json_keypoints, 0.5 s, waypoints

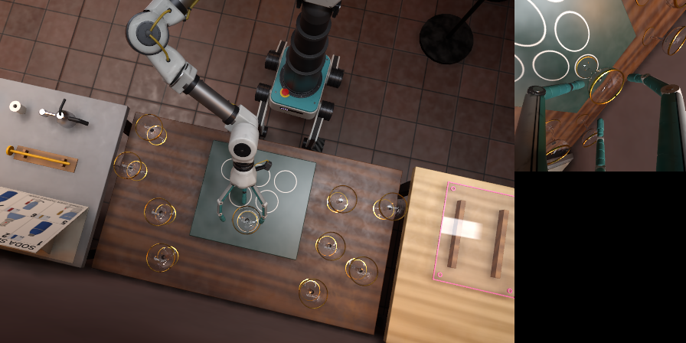R 698 -49 153, 58 13 -81, 79 18 59, 104, tips 0 -42 199, 58 33 199, -58 34 199. Base. Camera 778 32 1517, -16 -5 -99, -28 96 -1
{"arm": {"points": [628.8, -65.1, 250.1, 649.2, -60.3, 116.6, 746.9, -38.1, 190.3], "thumb": [0.0, -42.0, 199.3], "index": [58.1, 33.2, 199.5], "middle": [-57.8, 33.8, 199.3]}, "base": [0.0, 0.0, 0.000]}

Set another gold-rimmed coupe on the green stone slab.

{"arm": {"points": [592.4, -170.8, 291.0, 618.4, -169.3, 158.3, 715.7, -164.2, 235.9], "thumb": [0.0, -42.2, 199.3], "index": [58.4, 33.3, 199.4], "middle": [-58.6, 33.6, 199.3]}}
